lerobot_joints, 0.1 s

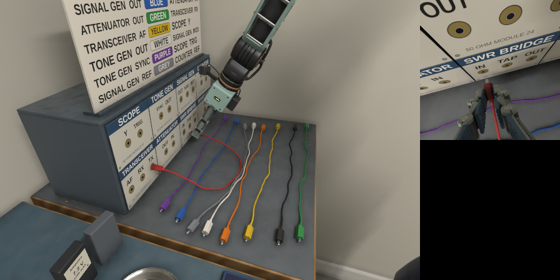R joints 1 50 -10 95 74 19 -91, 690 -34 67, 49 14 -86, 30 -95 1, 14. Torso joints 441. Camera 235 477 440, 54 -67 -51, -79 -62 -3
{"j1.pos": 0.7, "j2.pos": 50.1, "j3.pos": -10.2, "j4.pos": 95.0, "j5.pos": 74.1, "j6.pos": 19.5, "j7.pos": -91.1, "grip.pos": 10, "t1.pos": 441.4}

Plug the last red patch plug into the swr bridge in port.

{"j1.pos": 1.7, "j2.pos": 50.1, "j3.pos": -8.8, "j4.pos": 95.1, "j5.pos": 75.4, "j6.pos": 18.8, "j7.pos": -93.3, "grip.pos": 0, "t1.pos": 441.4}
